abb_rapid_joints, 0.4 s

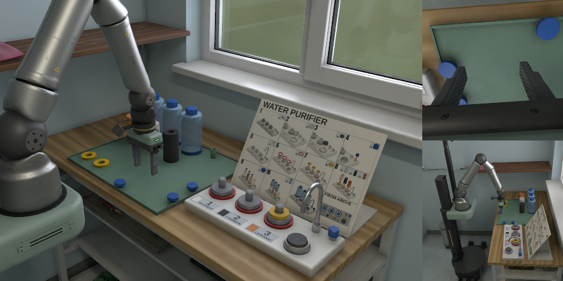R joints -11 30 -3 130 5 20 2, 421 50 104, 0 0 -100, -1 100 0, 69. Torso joints 574. Base. Camera -341 -938 765, 66 62 -42, 69 -72 2
MoveAbsJ [-10.5,30.4,-3.4,129.6,4.7,19.9,2.4], vmax, fine, tool0;
g_MoveTo 69.0;
Set_torso [574.0];
Set_base [0.0,0.0,0.0];

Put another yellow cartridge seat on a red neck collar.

MoveAbsJ [-25.6,33.2,-4.4,124.7,6.5,22.2,15.0], vmax, fine, tool0;
Set_base [0.0,-0.1,0.0];
